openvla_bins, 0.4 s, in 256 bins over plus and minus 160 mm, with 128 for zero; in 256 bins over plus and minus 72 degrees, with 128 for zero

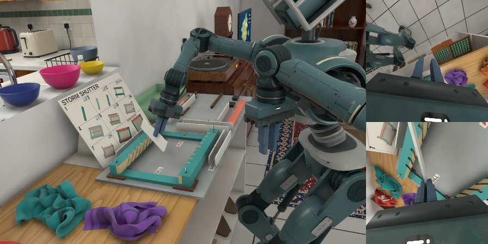R -92 42 1149, -31 93 21, 85 17 50, 4. L 203 60 760, 6 92 39, -87 23 -42, 18. Base. Camera 616, -5 -92 -39

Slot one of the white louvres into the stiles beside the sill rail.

148 145 113 108 76 126 0 128 128 128 128 128 128 41 128 128 128
